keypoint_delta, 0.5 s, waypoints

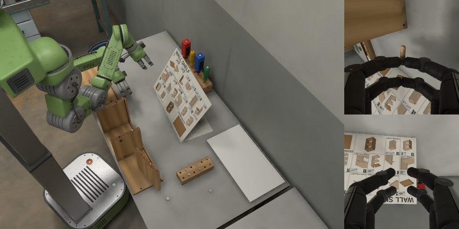R -131 1091 1083, 37 90 20, -48 0 88, 19, tips 18 -17 147, 18 17 147, -18 17 147, -18 -17 146. L -239 1285 1021, 47 63 -62, -16 75 65, 2, tips 18 10 130, 18 -8 130, -18 -6 129, -18 6 130. Base. Camera 1389, 0 82 57, 100 0 0

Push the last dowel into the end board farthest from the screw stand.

R496504503502501495497501503t500499500i500501500m500501500r500499500 L509502544538429469544430493t500497498i500504497m500504498r500496498 B500500500
